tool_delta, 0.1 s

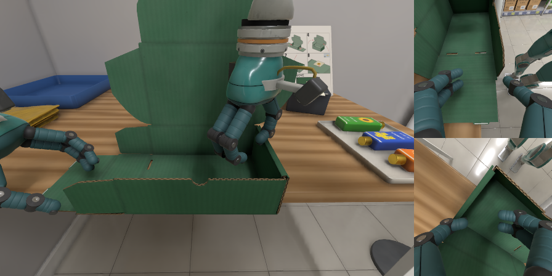R 68 169 251, 1 100 3, -75 3 -66, 47, tips 0 -33 130, 12 31 130, -12 31 130. L -212 200 214, 74 67 0, -6 7 -100, 71, tips 0 45 144, 12 -43 145, -12 -43 145. Base. Head 0 30. Camera 240, 0 50 87, 100 0 0

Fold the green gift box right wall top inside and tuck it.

R500500491497501503502t500498503i500499500m500500500 L525521527501503492501t500500500i500500500m500500500 B500500500
